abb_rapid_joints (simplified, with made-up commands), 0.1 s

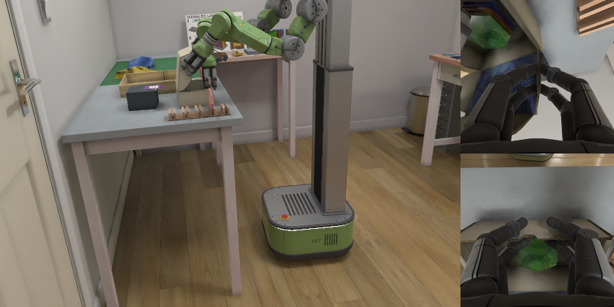R joints -36 9 39 54 134 128 75, 476 85 954, 0 0 -100, -9 100 0, 27, tips 18 -21 147, 18 22 146, -18 22 146, -18 -22 146. L joints 10 -16 36 101 48 -100 -88, 564 207 1057, 63 -19 -75, 37 93 8, 0, tips 18 9 146, 18 -5 146, -18 -6 146, -18 8 146. Torso joints 841. Base. Camera 501 1908 1357, -5 -93 -38, -100 8 -6
T_ROB_R: MoveAbsJ [-35.7,9.5,38.7,54.3,134.2,127.9,75.0], v10, fine, tool0;
T_ROB_R: g_MoveTo 27.2;
T_ROB_R: Set_thumb [18.2,-21.4,146.6];
T_ROB_R: Set_index [18.4,21.8,146.4];
T_ROB_R: Set_middle [-18.4,21.9,146.5];
T_ROB_R: Set_ring [-18.4,-22.1,146.2];
T_ROB_L: MoveAbsJ [9.7,-15.6,36.1,100.6,47.8,-99.8,-88.4], v10, fine, tool0;
T_ROB_L: g_MoveTo 0.0;
T_ROB_L: Set_thumb [18.4,9.3,146.0];
T_ROB_L: Set_index [18.4,-4.6,145.7];
T_ROB_L: Set_middle [-18.4,-5.9,145.9];
T_ROB_L: Set_ring [-18.4,8.0,145.7];
Set_torso [840.8];
Set_base [0.0,0.0,0.0];

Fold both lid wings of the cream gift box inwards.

T_ROB_R: MoveAbsJ [-34.4,3.6,47.0,58.3,129.2,134.8,67.5], v400, fine, tool0;
T_ROB_R: g_MoveTo 22.0;
T_ROB_R: Set_thumb [18.2,-18.5,145.7];
T_ROB_R: Set_index [18.4,17.9,145.4];
T_ROB_R: Set_middle [-18.4,17.6,145.5];
T_ROB_R: Set_ring [-18.4,-18.3,145.3];
T_ROB_L: MoveAbsJ [9.6,-15.7,36.1,100.7,47.8,-99.8,-88.3], v10, fine, tool0;
T_ROB_L: Set_thumb [18.4,-3.3,140.3];
T_ROB_L: Set_index [18.4,13.0,137.1];
T_ROB_L: Set_middle [-18.4,12.4,136.4];
T_ROB_L: Set_ring [-18.4,-10.1,137.3];
Set_base [0.0,-0.1,0.0];
